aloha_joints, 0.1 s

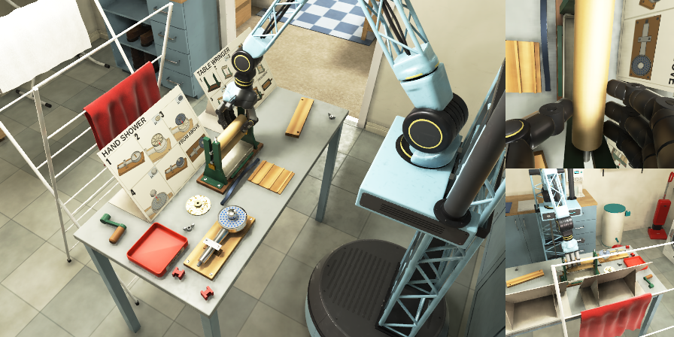R joints 10 34 13 114 -6 24 6, 692 25 173, 13 8 -99, 99 -1 13, 36, tips 0 -32 175, 30 28 178, 0 28 178, -30 28 178. Torso joints 583. Camera 64 1009 1160, 34 -60 -73, -87 -49 0
[0.174, 0.601, 0.220, 1.993, -0.100, 0.425, 0.097, 0.24, 0.000, -0.032, 0.175, 0.030, 0.028, 0.178, 0.000, 0.028, 0.178, -0.030, 0.028, 0.178, 0.583]

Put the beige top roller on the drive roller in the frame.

[0.181, 0.607, 0.226, 1.994, -0.096, 0.416, 0.091, 0.14, 0.000, -0.009, 0.167, 0.030, 0.015, 0.174, 0.000, 0.015, 0.175, -0.030, 0.015, 0.175, 0.584]
